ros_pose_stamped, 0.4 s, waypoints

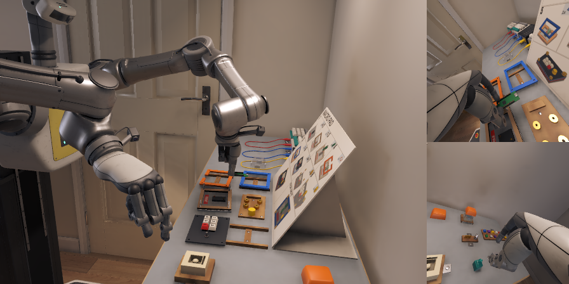R 531 -431 163, 31 -13 -94, 77 -55 32, 19, tips 15 26 134, 16 76 136, 7 47 80, -11 44 71. L 601 51 79, 2 1 -100, 16 -99 0, 7, tips 17 -34 123, 19 -68 124, 7 -49 68, -11 -46 61. Base. Camera 708 -917 481, -16 94 -30, 98 18 2
right_pose: {position: {x: 0.5306, y: -0.4314, z: 0.1631}, orientation: {x: 0.875, y: 0.455, z: 0.108, w: 0.128}}
right_gripper: {position: 0.0193}
right_thumb: {thumb_x: 0.0145, thumb_y: 0.0260, thumb_z: 0.1339}
right_index: {index_x: 0.0161, index_y: 0.0759, index_z: 0.1355}
right_middle: {middle_x: 0.0067, middle_y: 0.0471, middle_z: 0.0802}
right_ring: {ring_x: -0.0107, ring_y: 0.0435, ring_z: 0.0711}
left_pose: {position: {x: 0.6008, y: 0.0509, z: 0.0792}, orientation: {x: -0.997, y: -0.078, z: -0.008, w: 0.002}}
left_gripper: {position: 0.0075}
left_thumb: {thumb_x: 0.0170, thumb_y: -0.0344, thumb_z: 0.1226}
left_index: {index_x: 0.0186, index_y: -0.0675, index_z: 0.1241}
left_middle: {middle_x: 0.0073, middle_y: -0.0485, middle_z: 0.0677}
left_ring: {ring_x: -0.0111, ring_y: -0.0457, ring_z: 0.0606}
base: {forward: 0.0000, left: 0.0000, turn_left: 0.000}

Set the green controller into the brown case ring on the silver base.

right_pose: {position: {x: 0.5311, y: -0.4318, z: 0.1629}, orientation: {x: 0.875, y: 0.455, z: 0.108, w: 0.128}}
right_gripper: {position: 0.0192}
right_thumb: {thumb_x: 0.0145, thumb_y: 0.0252, thumb_z: 0.1340}
right_index: {index_x: 0.0158, index_y: 0.0760, index_z: 0.1354}
right_middle: {middle_x: 0.0065, middle_y: 0.0473, middle_z: 0.0800}
right_ring: {ring_x: -0.0107, ring_y: 0.0431, ring_z: 0.0712}
left_pose: {position: {x: 0.5580, y: 0.0043, z: 0.0579}, orientation: {x: -0.997, y: -0.070, z: -0.015, w: 0.003}}
left_gripper: {position: 0.0000}
left_thumb: {thumb_x: 0.0179, thumb_y: -0.0453, thumb_z: 0.1187}
left_index: {index_x: 0.0202, index_y: -0.0577, index_z: 0.1197}
left_middle: {middle_x: 0.0073, middle_y: -0.0485, middle_z: 0.0676}
left_ring: {ring_x: -0.0111, ring_y: -0.0456, ring_z: 0.0611}
